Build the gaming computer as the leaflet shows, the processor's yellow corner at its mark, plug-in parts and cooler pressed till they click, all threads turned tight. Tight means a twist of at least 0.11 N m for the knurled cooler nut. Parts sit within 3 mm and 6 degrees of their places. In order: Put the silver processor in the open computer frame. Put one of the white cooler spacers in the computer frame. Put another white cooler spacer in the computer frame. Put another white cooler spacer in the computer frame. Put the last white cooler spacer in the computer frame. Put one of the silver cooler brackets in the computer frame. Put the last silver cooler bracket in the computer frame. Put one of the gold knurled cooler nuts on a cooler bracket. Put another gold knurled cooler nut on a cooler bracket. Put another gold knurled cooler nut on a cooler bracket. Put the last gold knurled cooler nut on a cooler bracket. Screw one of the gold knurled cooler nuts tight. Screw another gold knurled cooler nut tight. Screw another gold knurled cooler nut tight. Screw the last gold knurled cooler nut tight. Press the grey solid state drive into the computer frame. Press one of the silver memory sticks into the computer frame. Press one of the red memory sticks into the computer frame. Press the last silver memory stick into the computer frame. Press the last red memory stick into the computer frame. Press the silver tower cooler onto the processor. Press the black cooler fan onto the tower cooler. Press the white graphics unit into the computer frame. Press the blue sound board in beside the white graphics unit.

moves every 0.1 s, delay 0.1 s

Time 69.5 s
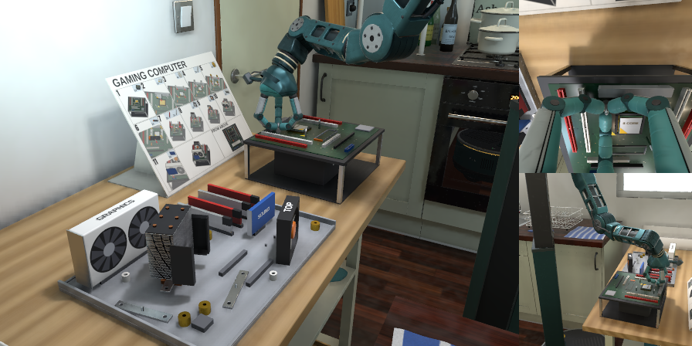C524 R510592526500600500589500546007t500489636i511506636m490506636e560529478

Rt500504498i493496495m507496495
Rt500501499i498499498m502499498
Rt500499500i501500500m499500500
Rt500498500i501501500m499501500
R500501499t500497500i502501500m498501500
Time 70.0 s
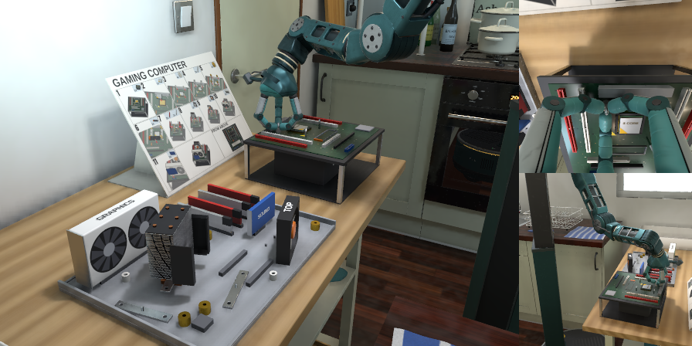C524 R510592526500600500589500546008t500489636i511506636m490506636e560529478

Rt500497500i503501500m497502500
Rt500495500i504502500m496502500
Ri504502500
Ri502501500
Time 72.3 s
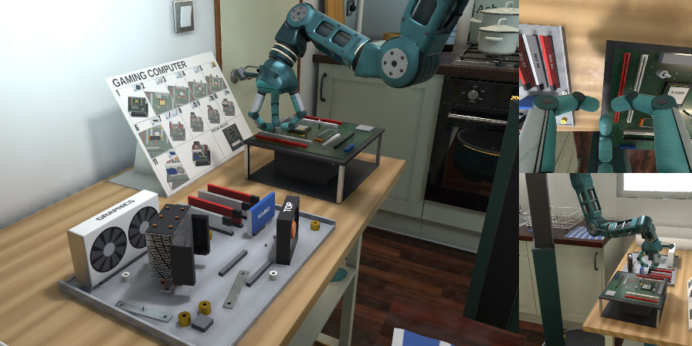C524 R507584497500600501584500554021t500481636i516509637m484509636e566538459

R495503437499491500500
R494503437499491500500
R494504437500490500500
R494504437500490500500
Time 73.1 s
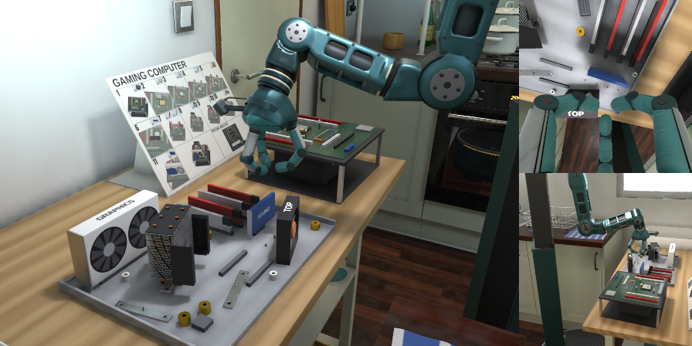C524 R502586444501600501566498575021t500481636i516509637m484509636e576542441

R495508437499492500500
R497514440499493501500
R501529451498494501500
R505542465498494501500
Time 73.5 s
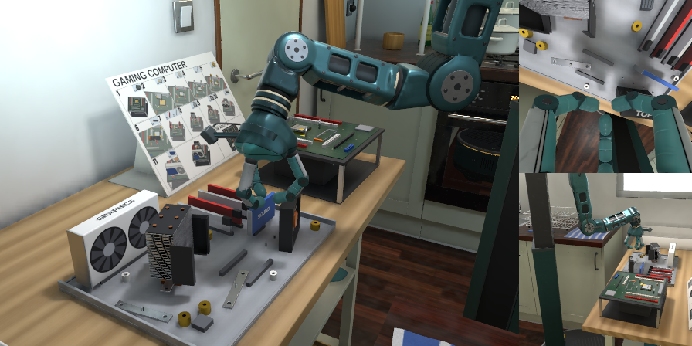C524 R500590417501600502557498582021t500481636i516509637m484509636e575541438

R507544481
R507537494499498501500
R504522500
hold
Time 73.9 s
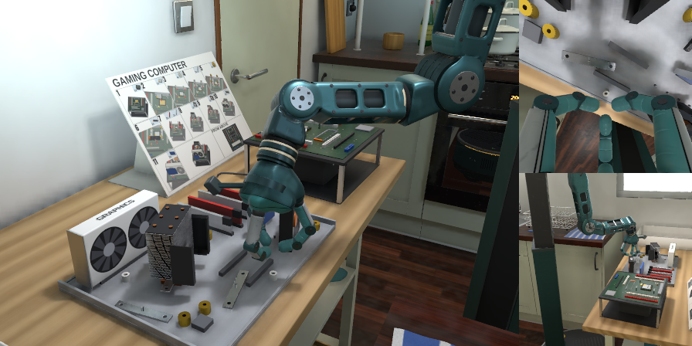C524 R503606407500600501552499585021t500481636i516509637m484509636e575542437

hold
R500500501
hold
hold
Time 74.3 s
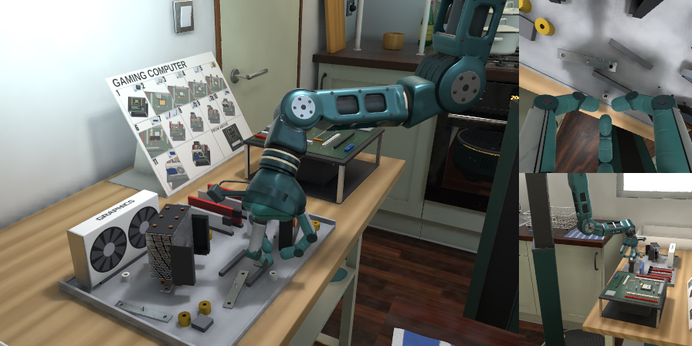C524 R503608408500600500552500585021t500481636i516509637m484509636e576542437

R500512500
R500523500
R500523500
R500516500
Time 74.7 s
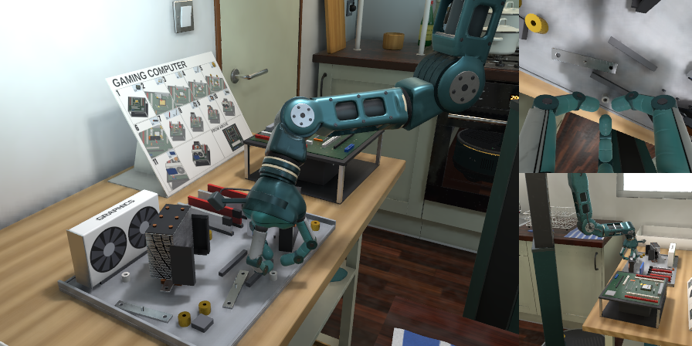C524 R503613408500600500552500585021t500481636i516509637m484509636e575542437

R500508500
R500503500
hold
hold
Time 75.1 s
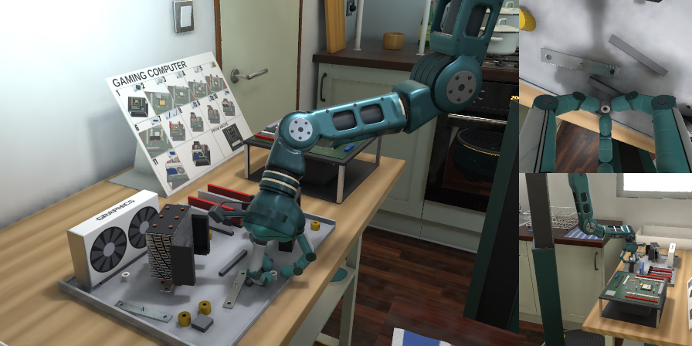C524 R503618408500600500552500585021t500481636i516509637m484509636e574541437

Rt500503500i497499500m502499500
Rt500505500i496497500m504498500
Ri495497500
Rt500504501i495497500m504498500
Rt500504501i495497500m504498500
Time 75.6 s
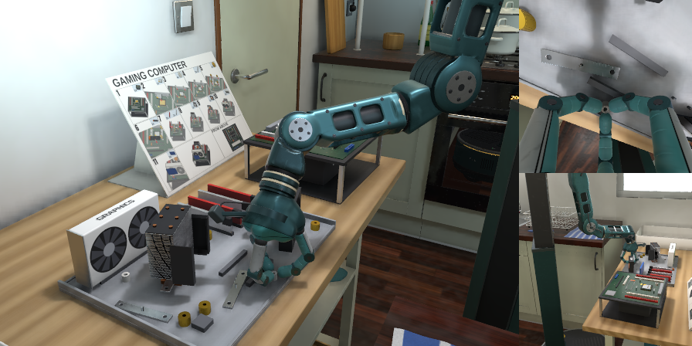C524 R503618408500600500552500585012t500486636i512507637m487508636e574541437

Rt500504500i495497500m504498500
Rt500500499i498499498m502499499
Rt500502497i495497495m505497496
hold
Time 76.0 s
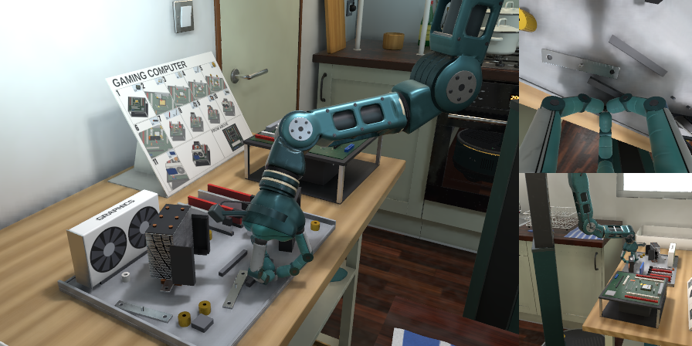C524 R503617408500600500552500585008t500488637i510506637m488507637e574541437

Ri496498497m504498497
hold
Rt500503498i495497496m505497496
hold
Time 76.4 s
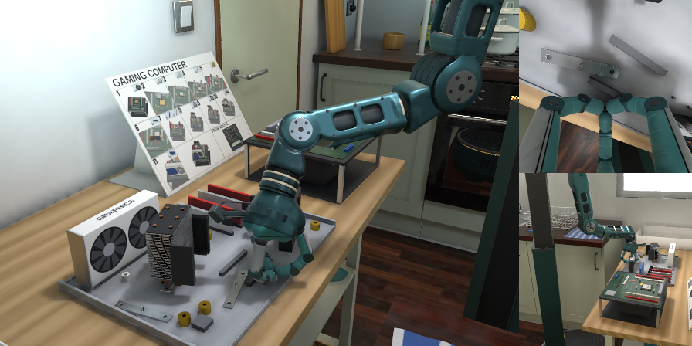C524 R503618408500600500552500585007t500488636i509505636m489507636e574541437

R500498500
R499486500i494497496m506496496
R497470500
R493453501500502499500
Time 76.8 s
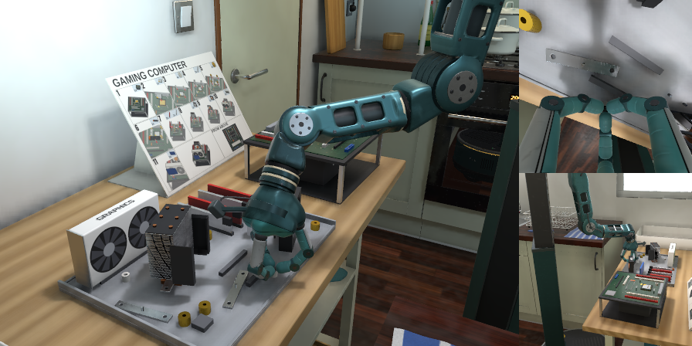C524 R503614408500600500552500585007t500488636i509505636m489506636e575541437

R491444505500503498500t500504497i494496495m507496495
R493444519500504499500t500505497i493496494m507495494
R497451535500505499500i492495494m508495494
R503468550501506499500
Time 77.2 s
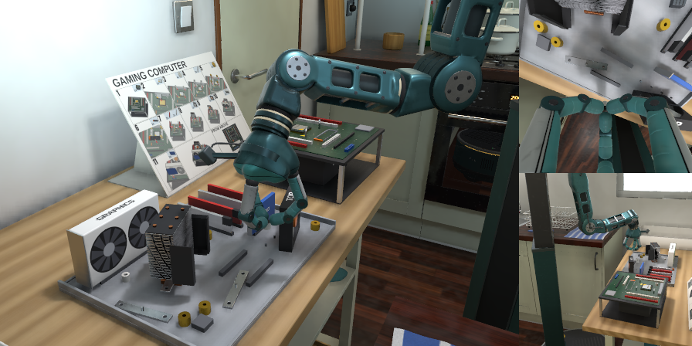C524 R500592413500600499556500583007t500488636i509505636m489506636e574541437

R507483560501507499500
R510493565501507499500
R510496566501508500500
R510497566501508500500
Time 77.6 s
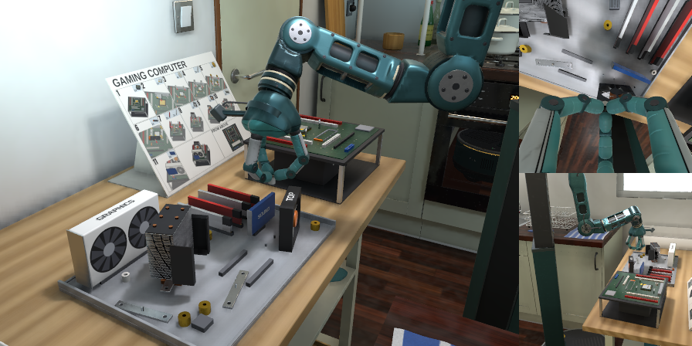C524 R503584437501600500564500577007t500488636i509505636m489506636e577542440

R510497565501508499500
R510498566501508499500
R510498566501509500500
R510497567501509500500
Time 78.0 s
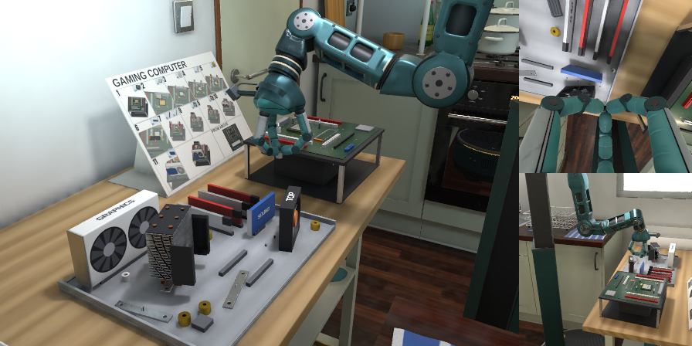C524 R508583464501600499572500569007t500488636i509505636m489506636e576542444

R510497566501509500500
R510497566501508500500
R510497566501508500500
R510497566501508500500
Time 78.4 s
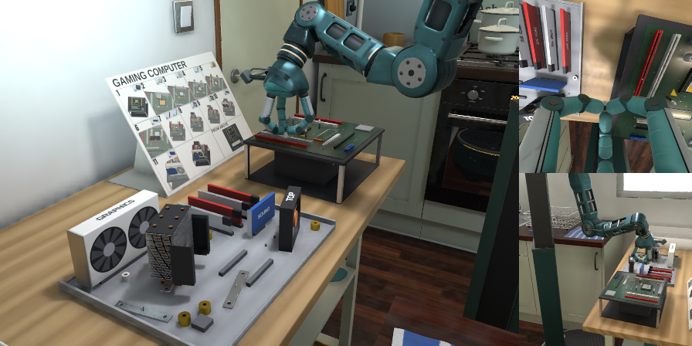C524 R512582492500600500580500560007t500488636i509505636m489506636e571540453

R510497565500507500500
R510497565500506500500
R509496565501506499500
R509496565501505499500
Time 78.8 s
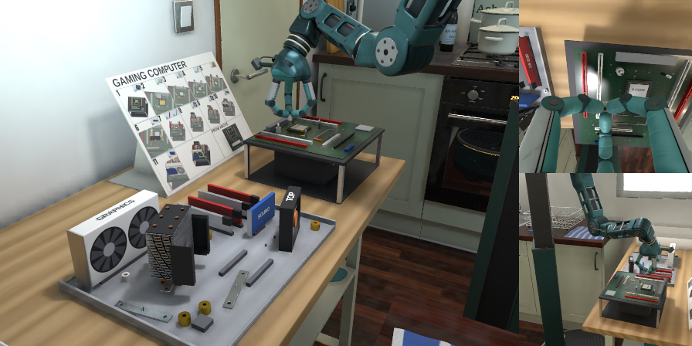C524 R517581519500600499586501551007t500488636i509505637m489506636e565534470

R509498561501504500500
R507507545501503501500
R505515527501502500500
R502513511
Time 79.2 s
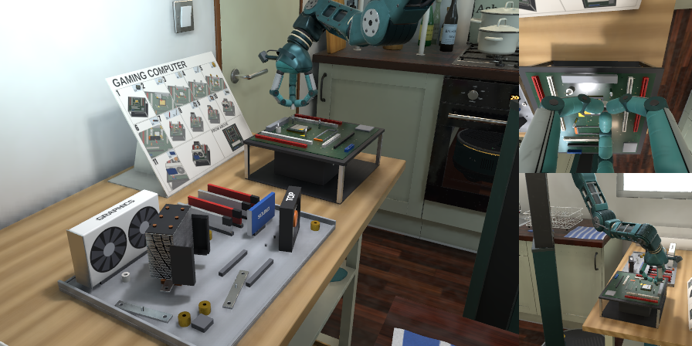C524 R520582541500600499589501546007t500488636i509505637m489506636e562523488

hold
Rt500504497i493496494m507495494
Rt500503498i495497496m506496496
hold
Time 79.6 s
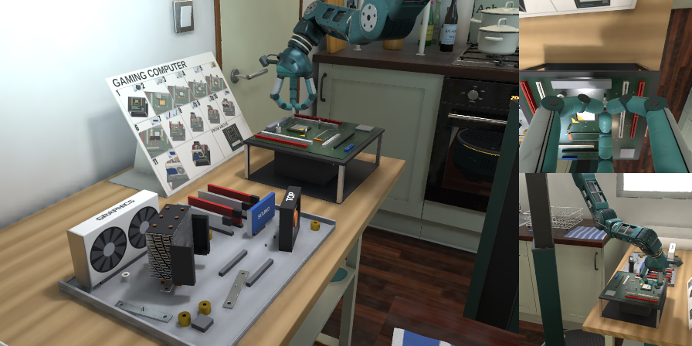C524 R520584543500600500589500546007t500488636i509505636m489506636e562521491

Rm506496496
R501502500m505496496
R501506499
R501508499
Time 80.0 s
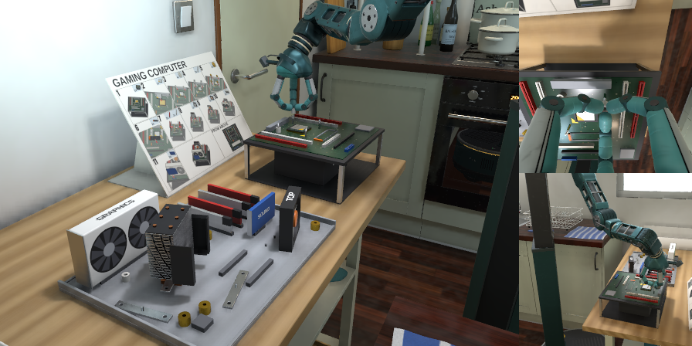C524 R521585543500600500589500546007t500488636i509505637m489506636e562521491

R501509499
R501507500
hold
R501501499t500504497i494496495m506495495
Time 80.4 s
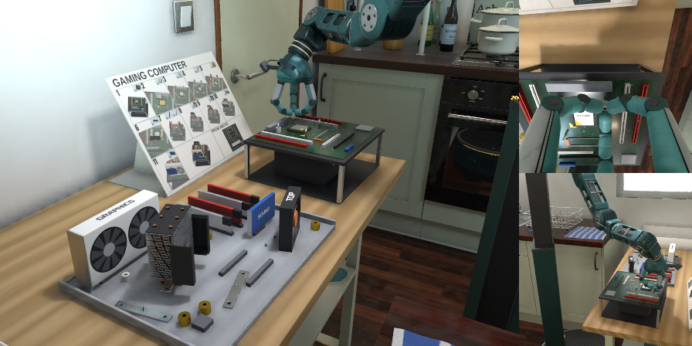C524 R521588543500600500589500546007t500488636i509505636m489506636e562521491

Rt500505497i493496495m507495495
Rt500506496i492495494m507494494
R501503499m507494494
R501509499m507495494
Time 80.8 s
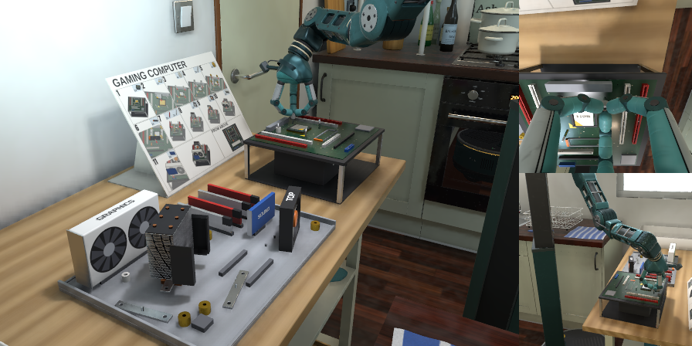C524 R521588543500600500589500546007t500488636i509505636m489506636e562521491

R501512499m507495494
R501511499
R501507499
hold
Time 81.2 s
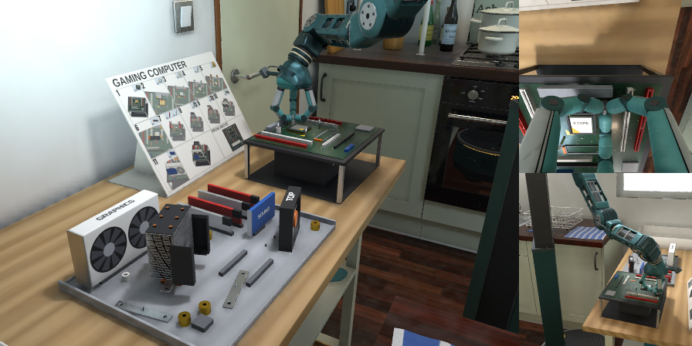C524 R521592543500600500589500546007t500488636i509505636m489506636e562520492

hold
Rt500504497i494496495m505496496
Rt500501499i498499499m502499499
Rt500499500i501500500m499500500
Rt500498500i501501500m499501500
Rt500498500i502501500m498501500
Rt500497500i503502500m497502500
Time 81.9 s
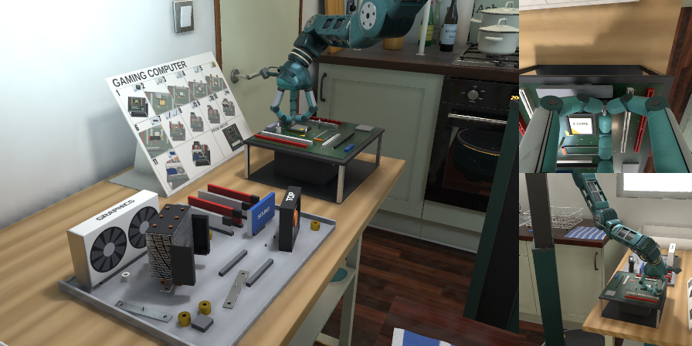C524 R521592543500600500589500546009t500486636i510506636m489506636e562520492

Rt500496500i504502500m496502500
Rt500496500i504502500m498501500
Rt500498500i503502500
hold
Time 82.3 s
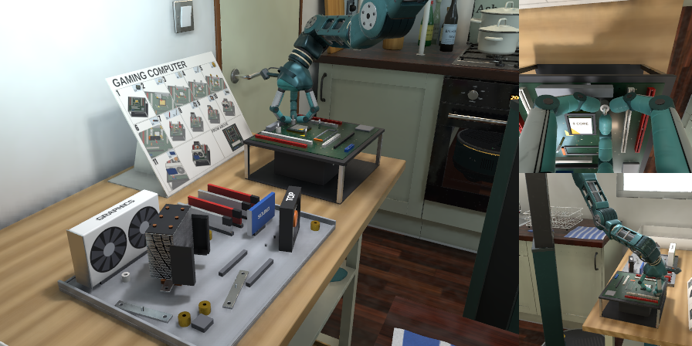C524 R521593542500600500589500546017t500482636i514508636m486508636e562520492

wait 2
R499498500
R499488500t500500501
R500480500m499500500
R501484500m499500501
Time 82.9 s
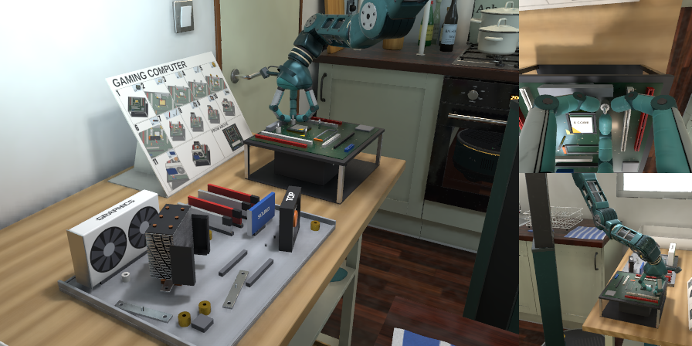C524 R521591542500600500589500546019t500482636i515509636m486508636e562521491

hold
hold
hold
hold
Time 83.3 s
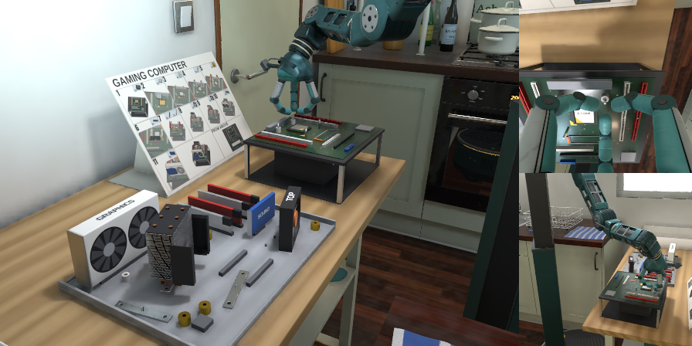C524 R521587542500600500589500546019t500482637i516509636m485509636e562521490

hold
R499488498504494504500t500495499i505503500m495503500
R498478495509487508500t500489500i510506500m490506500
R498478486515479511500t500486502i514508503m486508503
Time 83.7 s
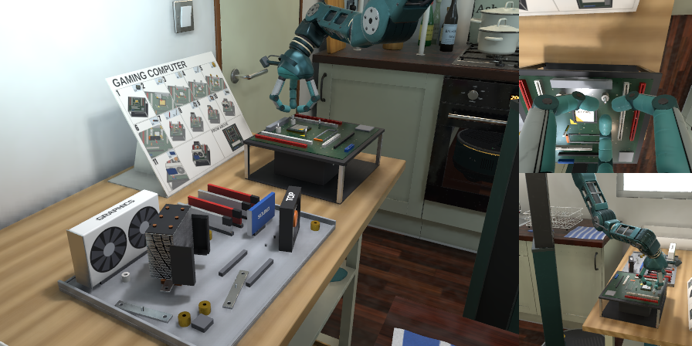C524 R520584542496600504586501551024t500479637i518510636m483510636e563522489

R496484477520472512500t500486507i514508508m486508508
R495492472522468510500t500490507
R494498472523466506500
R494502474523466502500
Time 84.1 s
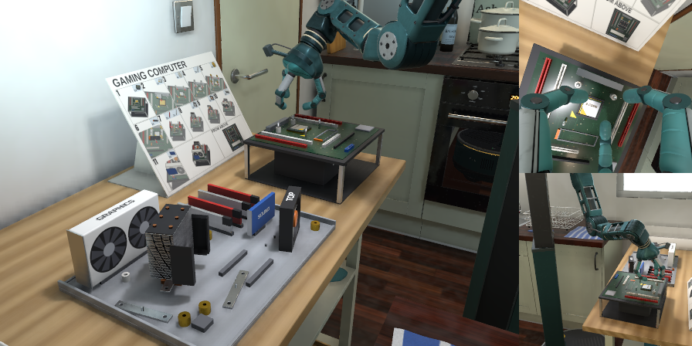C524 R518578534476593526559493580058t500463644i533519643m468519644e568532476

R495502476523467500500
R495501477523467497500
R496501477523468494500
R496501478523468491500
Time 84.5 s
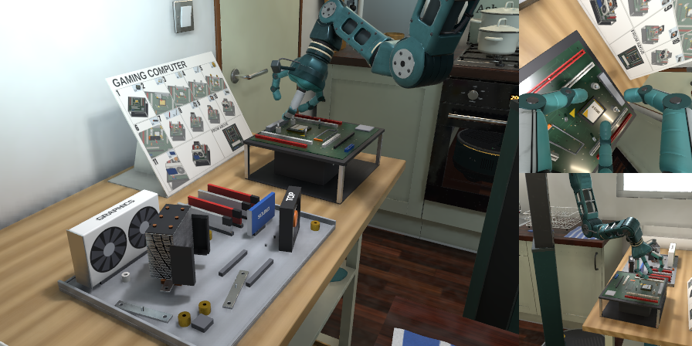C524 R515578524461582541516462591060t500462644i533519644m467519644e572538462

R497501478523468489500
R497500479523469486500
R498500479522470484500
R498501480520470483500
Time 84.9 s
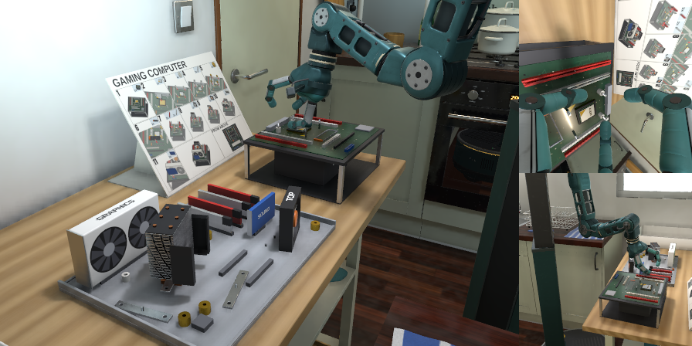C524 R514578516454575548468436570060t500462644i533519644m467519644e575541452

R498501480519469481500
R498501480518469480500
R498501479517470479500
R498501480516470479500
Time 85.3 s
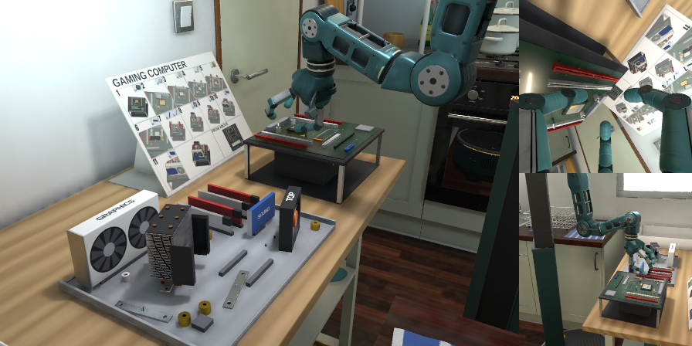C524 R513578507454575547427437528060t500462644i533519644m467519644e577541446

R498502480514469478500
R499502481513469477500
R499502481512468477500
R499502480510468478500
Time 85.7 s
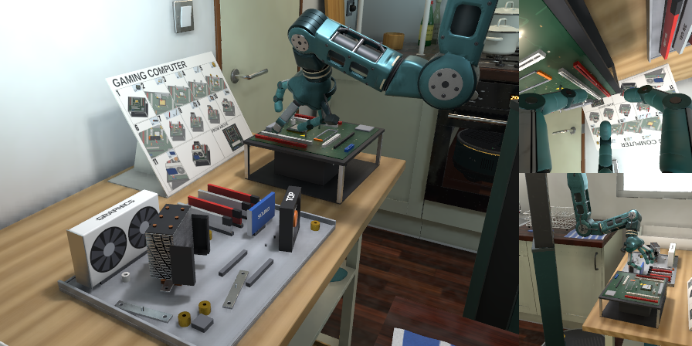C524 R513579499459580543409464480060t500462644i533519644m467519644e578542442

R499503480508467478500
R499503480507467479500
R498503480506466480500
R498503480505465480500
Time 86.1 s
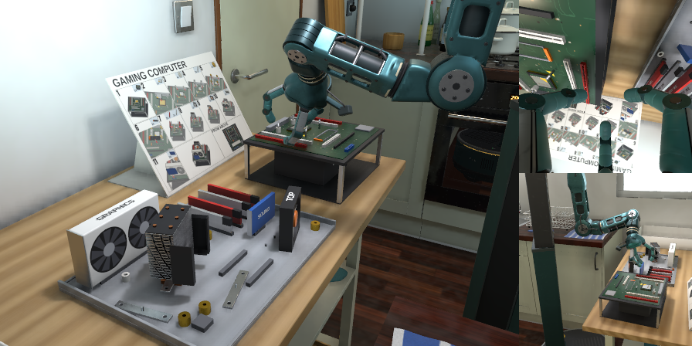C524 R512580490467588534424496436060t500462644i533519644m467519644e580542441

R499503479504464481500
R499504479503464482500
R499505478501463483500
R499506478500462483500
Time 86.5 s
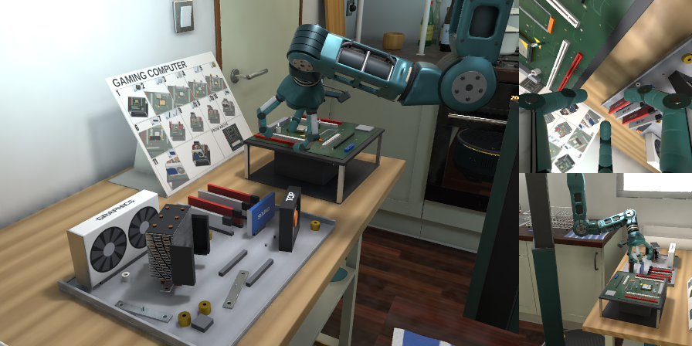C524 R512582481477594524468516407060t500462644i533519644m467519644e583542439

R499508478499462484500
R498511479497462486500
R498515480495462487500
R498521482494462488500
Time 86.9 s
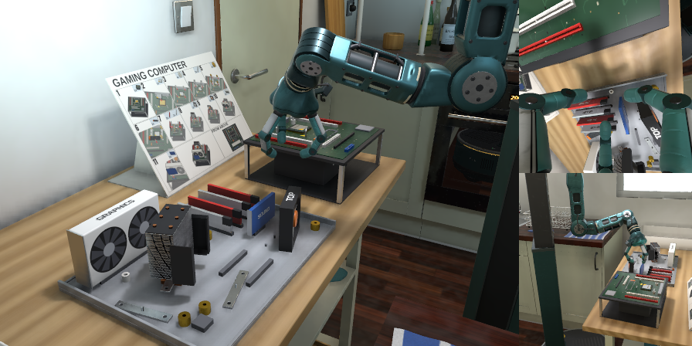C524 R511586471489599512525514404060t500462644i533519644m467519644e586542439

R497526485492463489500
R496531490490463490500
R494534495488466491500
R494532500489473493500
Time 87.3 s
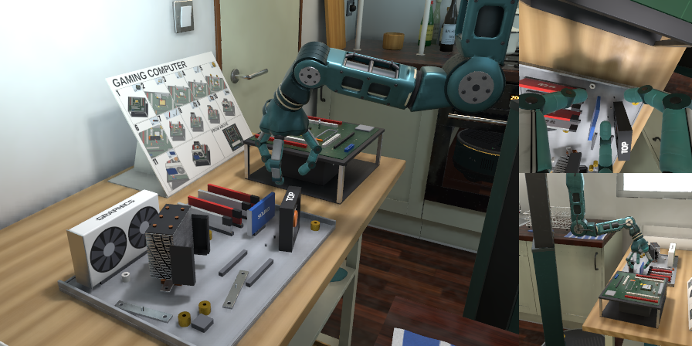C524 R510598465504600497572495431060t500462644i533519644m467519644e586542439

R495526502491480495500
R497516502495489497500
hold
hold
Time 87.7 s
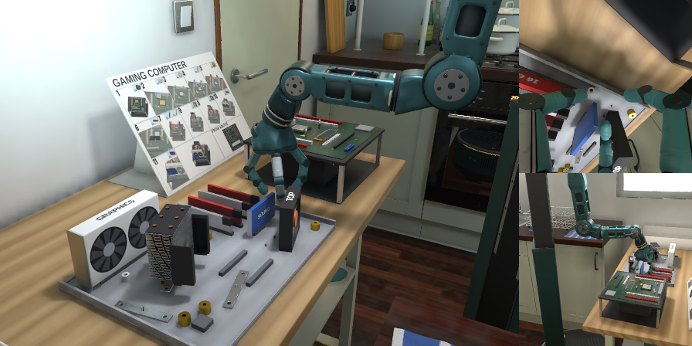C524 R508607466512599488586483451060t500462644i533519644m467519644e579542441

hold
hold
hold
R501500500
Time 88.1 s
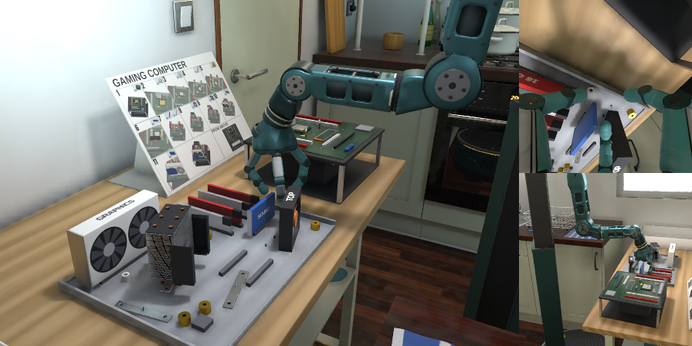C524 R509607466512599488586484451060t500462644i533519644m467519644e579542441

hold
R501500499
hold
hold
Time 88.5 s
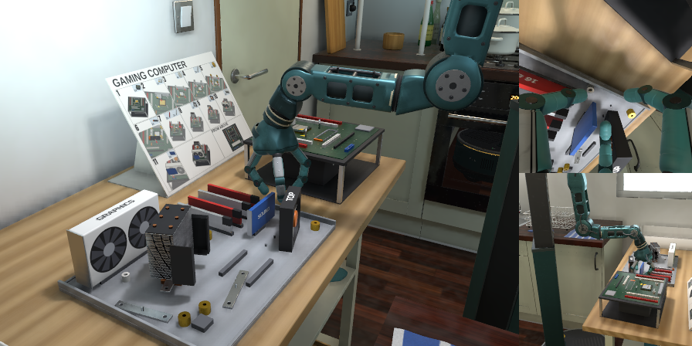C524 R509607465512599488586484451060t500462644i533519644m467519644e579542441

R500510500
R500519500
R500521500
R501518499
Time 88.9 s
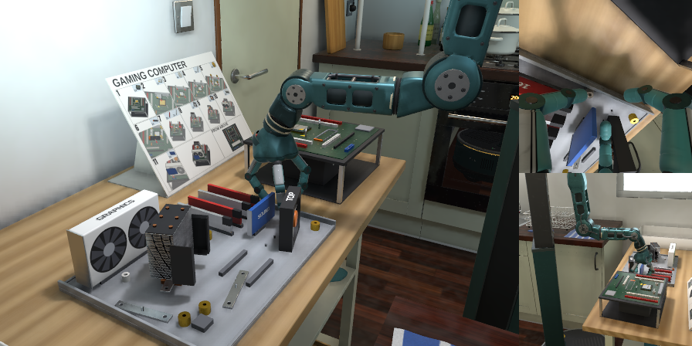C524 R509612465512599488586483451060t500462644i533519644m467519644e579542441

R503511497
R506504495
R508501493
R508501493
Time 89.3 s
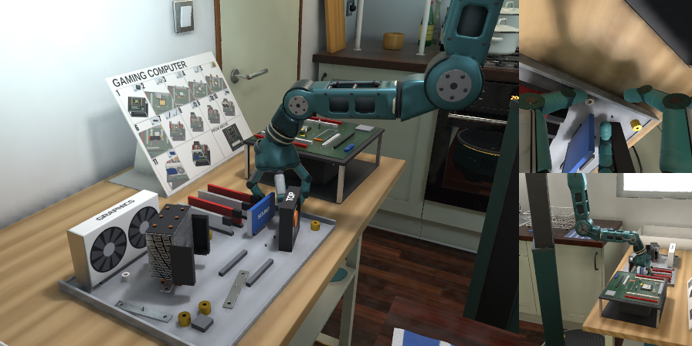C524 R510616464512599488586484451060t500462644i533519644m467519644e579542441

R505501495
Rt500499501
hold
R500501500499500499500
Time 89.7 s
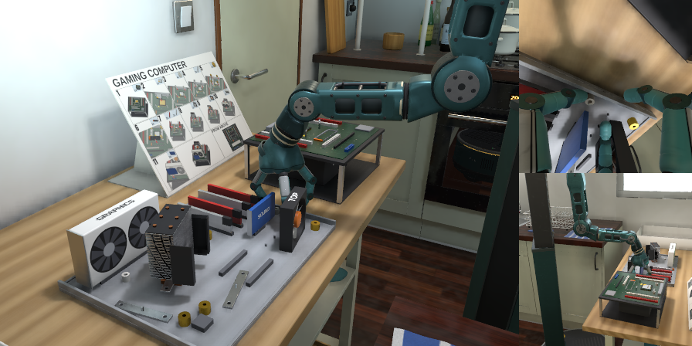C524 R512616462512599489586484451060t500462644i533519644m467519644e582542440

hold
hold
R500501500t500498501
R499501501
R502501500
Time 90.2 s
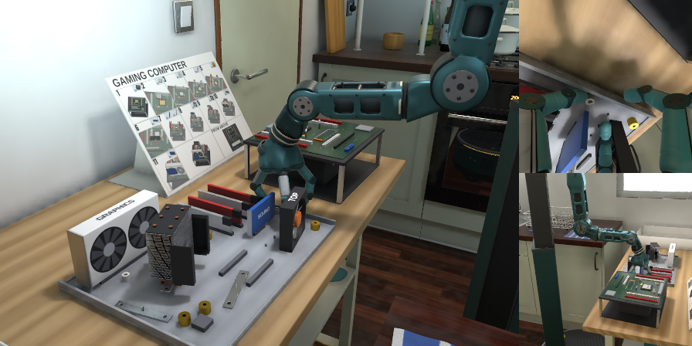C524 R512616462512599488586483451059t500462644i533519644m467519644e581542440

R506501497
R509501494
R510501493
R507501495
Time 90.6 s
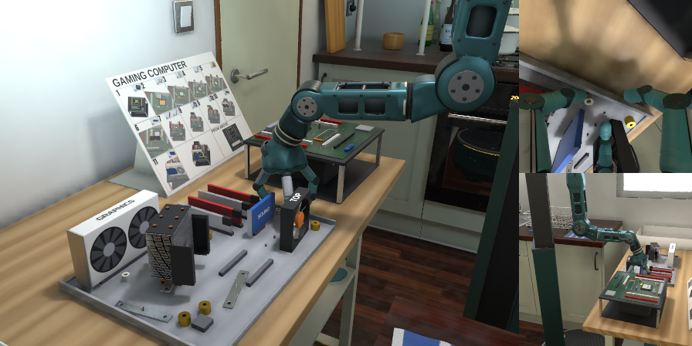C524 R514615461512599488586484451061t500461645i533519644m467519644e583542440

R503502497
hold
hold
R499501500
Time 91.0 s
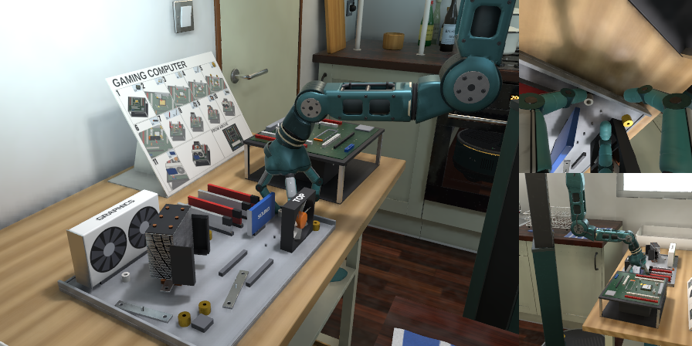C524 R515615460512599488586484451060t500461644i533519644m467519644e585542439

R499501501t500501500
R502501499
R506501496
R509501493
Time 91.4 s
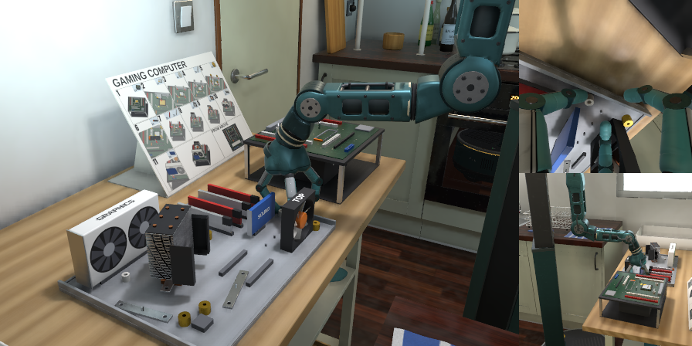C524 R515616460512599488586483451060t500462644i533519644m467519644e585542439

R509501493
R506501495
hold
hold
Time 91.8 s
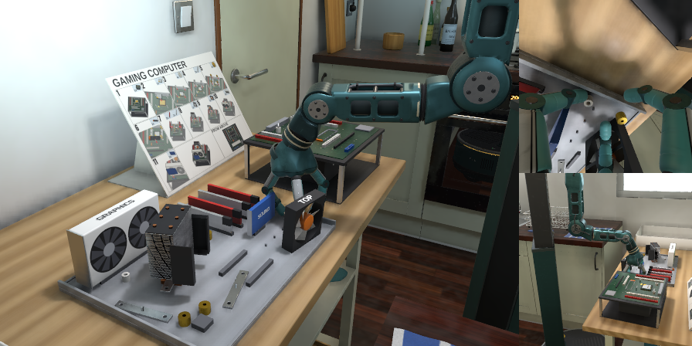C524 R518616458512599488586483451059t500462644i533519644m467519644e588542438

hold
hold
R499489500t500499500
R498478501
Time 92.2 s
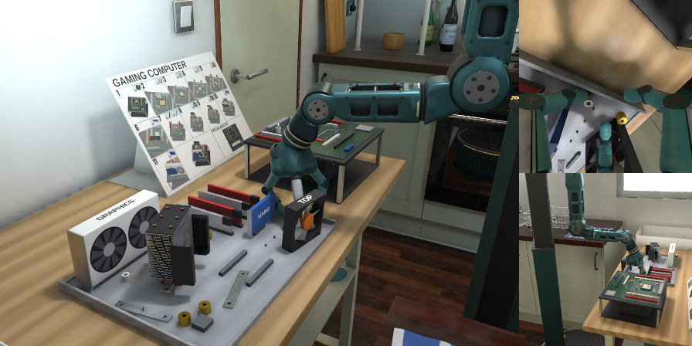C524 R518615458512598488585483451059t500463644i533519644m467519644e588542438

R498482502
R500493501
R500499500
hold
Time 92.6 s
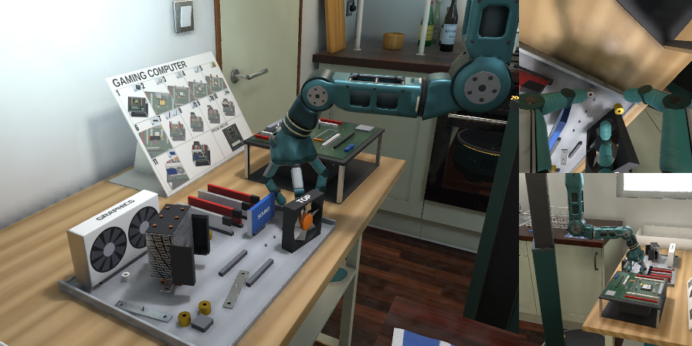C524 R518610458513598488585483451060t500462644i533519644m467519644e589542438

hold
hold
R497500502502506501500t500504496i495497493m505497493
R495499504504512502500t500511492i490494492m510495492
R494499504506518503500t500511494i490494494m510494494
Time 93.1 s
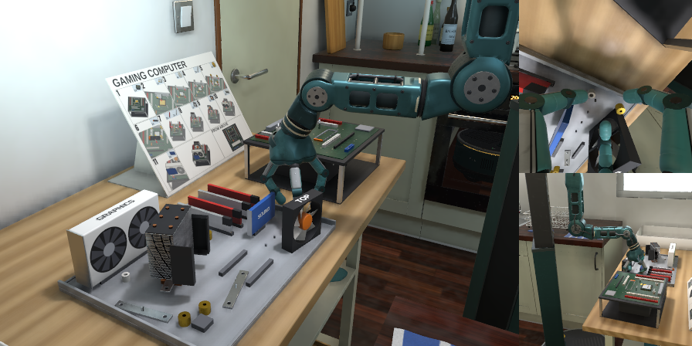C524 R517610459511599489583485446053t500465642i530517640m470517641e588542438

R494499502506522503500i491495498m509495498
R494499500507523504500t500503499i495497499m505497499
R493498499507522504500t500502500i495497500m505497500
R494499498505519504500t500503500i496497500m504498500
